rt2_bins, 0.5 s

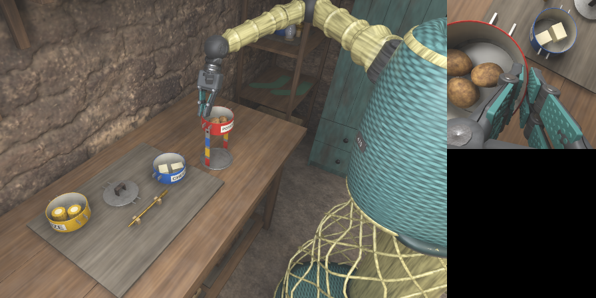R 643 -323 217, 14 38 -91, 95 -30 2, 8. Base. Camera 534 633 824, 2 -77 -63, -100 -6 4

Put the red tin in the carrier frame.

0 127 128 119 128 128 128 255 128 128 128
